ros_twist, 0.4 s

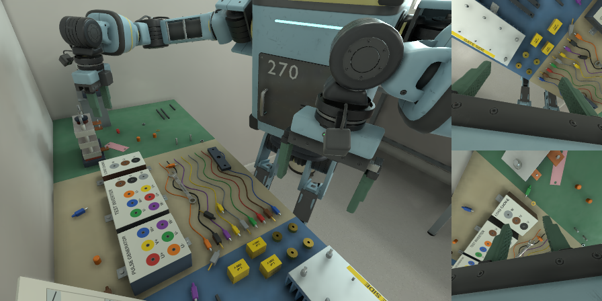R 430 -456 219, 0 0 -100, -83 -56 0, 51. L 393 180 268, 0 0 -100, 0 -100 0, 110. Base. Camera 717 234 529, -66 -50 -56, -62 78 4

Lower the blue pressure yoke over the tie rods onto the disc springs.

right_twist: {linear: {x: -0.022, y: 0.105, z: 0.010}, angular: {x: -0.01, y: -0.01, z: 0.70}}
right_gripper: {position: 0.051}
left_twist: {linear: {x: 0.000, y: 0.000, z: 0.000}, angular: {x: 0.00, y: 0.00, z: 0.00}}
left_gripper: {position: 0.110}
cmd_vel: {linear: {x: 0.000, y: 0.000}, angular: {z: 0.000}}
